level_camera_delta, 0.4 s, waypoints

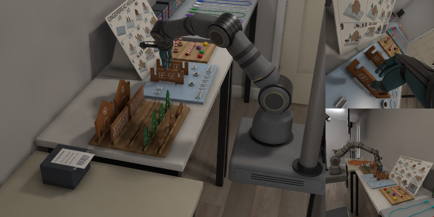R -2 805 1704, 2 100 -2, 23 1 97, 21, tips 12 23 105, 18 56 105, 3 56 106. Base. Camera 1734, -1 51 86, 100 2 0

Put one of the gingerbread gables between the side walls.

R471461464503470496501t500500500i500500500m500500500 B500500500
